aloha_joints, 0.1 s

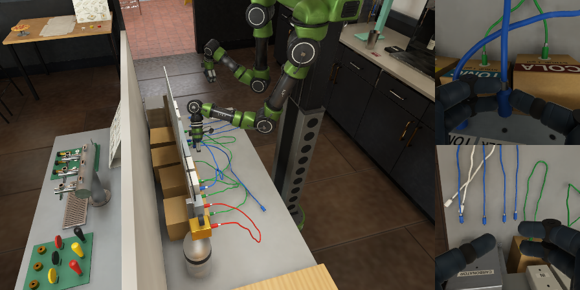R joints 39 -11 135 -18 -99 -146, 306 -421 350, 0 18 -98, -19 97 18, 22, tips 0 -20 129, 12 19 130, -12 19 131. L joints -28 11 91 -32 -110 -75, 494 44 237, 4 -15 -99, 9 99 -14, 7, tips 0 10 126, 12 -14 129, -12 -15 131. Torso joints 816. Base. Camera 657 1143 1229, -18 -73 -66, -97 26 -2
[-0.490, 0.191, 1.581, -0.559, -1.913, -1.302, 0.06, 0.000, 0.010, 0.126, 0.012, -0.014, 0.129, -0.012, -0.015, 0.131, 0.680, -0.189, 2.353, -0.307, -1.723, -2.550, 0.18, 0.000, -0.020, 0.129, 0.012, 0.019, 0.130, -0.012, 0.019, 0.131, 0.816, 0.000, 0.000, 0.000]

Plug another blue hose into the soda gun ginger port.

[-0.488, 0.202, 1.564, -0.560, -1.907, -1.302, 0.00, 0.000, -0.005, 0.116, 0.012, -0.003, 0.123, -0.012, 0.001, 0.122, 0.680, -0.189, 2.353, -0.307, -1.723, -2.550, 0.18, 0.000, -0.021, 0.129, 0.012, 0.019, 0.130, -0.012, 0.019, 0.131, 0.816, 0.000, 0.000, 0.000]
